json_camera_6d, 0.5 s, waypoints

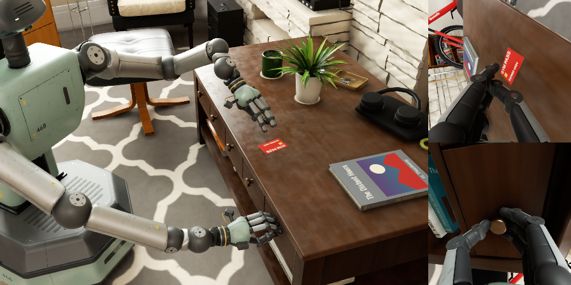R 179 258 1322, 96 -8 28, 9 -83 -55, 22, tips 0 -25 145, 23 10 146, 0 14 146, -23 7 147. L 168 -59 1456, 56 82 -13, -39 40 83, 0, tips 0 -21 138, 23 -9 155, 0 -30 157, -23 -9 155. Camera 1055, -3 -81 -59
{"right": {"position": [0.179, 0.258, 1.322], "rotation": [-0.277, -0.553, 0.786, 0.091, -0.829, -0.551], "gripper": 0.022, "thumb": [0.000, -0.025, 0.145], "index": [0.023, 0.010, 0.146], "middle": [0.000, 0.014, 0.146], "ring": [-0.023, 0.007, 0.147]}, "left": {"position": [0.168, -0.059, 1.456], "rotation": [-0.728, 0.413, -0.546, -0.394, 0.400, 0.828], "gripper": 0.000, "thumb": [0.000, -0.021, 0.138], "index": [0.023, -0.009, 0.155], "middle": [0.000, -0.030, 0.157], "ring": [-0.023, -0.009, 0.155]}}

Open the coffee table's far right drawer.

{"right": {"position": [0.180, 0.258, 1.324], "rotation": [-0.277, -0.552, 0.786, 0.098, -0.830, -0.549], "gripper": 0.000, "thumb": [0.000, -0.003, 0.136], "index": [0.023, -0.002, 0.142], "middle": [0.000, 0.005, 0.143], "ring": [-0.023, -0.005, 0.142]}, "left": {"position": [0.168, -0.059, 1.456], "rotation": [-0.729, 0.413, -0.546, -0.394, 0.400, 0.828], "gripper": 0.000, "thumb": [0.000, -0.032, 0.128], "index": [0.023, -0.010, 0.155], "middle": [0.000, -0.017, 0.157], "ring": [-0.023, -0.010, 0.155]}}
